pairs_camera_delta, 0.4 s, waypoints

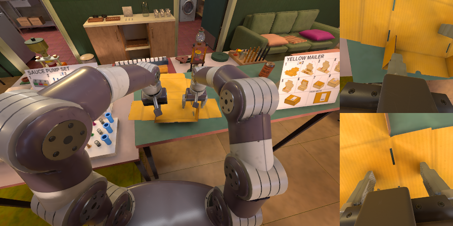R 128 -43 705, 1 50 86, 100 -2 0, 94. L -52 -21 581, 7 43 90, 100 -9 -3, 0. Base. Head 0 49. Camera 525, -1 -65 -76

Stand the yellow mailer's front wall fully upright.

R: position x=+0 y=+11 z=+10 rotation rx=-0.6 ry=-0.6 rz=-0.6 grip=+1 | L: position x=-26 y=-6 z=+14 rotation rx=+2.0 ry=-3.4 rz=+1.6 grip=+1 | base forward=+0 left=+0 turn_left=+0.0
